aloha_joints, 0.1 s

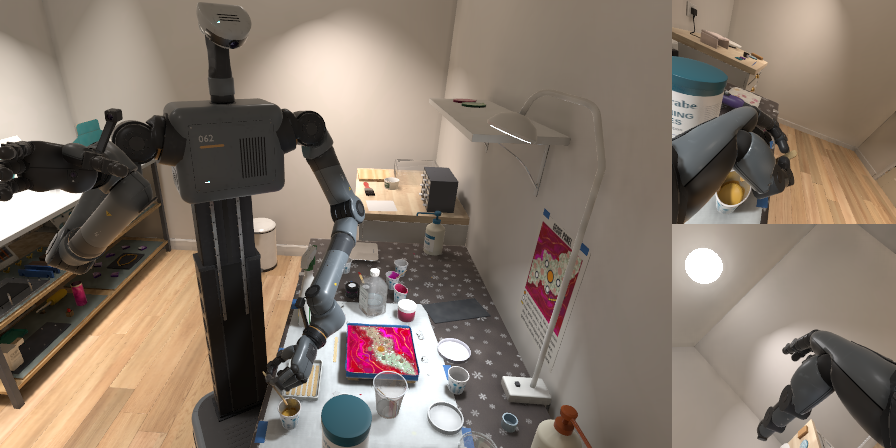R joints 8 37 -2 135 -25 -55 130, 561 -312 738, 95 32 7, 29 -92 26, 96, tips 17 -13 122, 29 106 123, 6 107 125, -18 107 121. L joints 9 28 -48 89 93 -18 0, 444 -47 152, -20 -86 -47, -97 23 -1, 0, tips 17 -33 108, 24 -53 110, 6 -44 68, -13 -41 61. Torso joints 876. Base. Camera 1122 -243 881, -80 44 -42, 47 88 2
[0.159, 0.497, -0.844, 1.553, 1.619, -0.310, -0.008, 0.00, 0.017, -0.033, 0.108, 0.024, -0.053, 0.110, 0.006, -0.044, 0.068, -0.013, -0.041, 0.061, 0.134, 0.643, -0.030, 2.351, -0.444, -0.964, 2.277, 1.00, 0.017, -0.013, 0.122, 0.029, 0.106, 0.123, 0.006, 0.107, 0.125, -0.018, 0.107, 0.121, 0.876, 0.000, 0.000, 0.000]

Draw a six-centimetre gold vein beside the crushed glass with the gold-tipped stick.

[0.149, 0.437, -0.788, 1.446, 1.713, -0.370, -0.165, 0.00, 0.018, -0.036, 0.106, 0.024, -0.049, 0.108, 0.006, -0.044, 0.068, -0.013, -0.041, 0.061, 0.135, 0.643, -0.029, 2.348, -0.443, -0.962, 2.277, 1.00, 0.017, -0.013, 0.122, 0.029, 0.106, 0.124, 0.006, 0.107, 0.125, -0.018, 0.107, 0.121, 0.876, 0.000, 0.000, 0.000]
